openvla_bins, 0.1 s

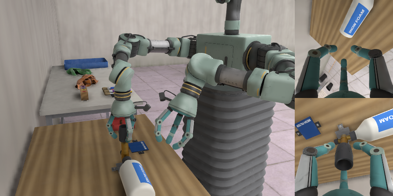R -89 144 990, 1 95 31, -56 26 -79, 55, tips 0 -35 147, 31 18 146, -31 18 146. L 64 129 772, -40 91 1, 15 6 99, 42, tips 0 29 146, 25 -14 147, -25 -14 147. Base. Camera 1433, -1 -95 -31

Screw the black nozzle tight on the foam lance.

128 128 128 128 128 128 82 128 128 128 128 128 128 128 128 128 128 128 128 128 128 128 75 128 128 128 128 128 128 128 128 128 128 128 128
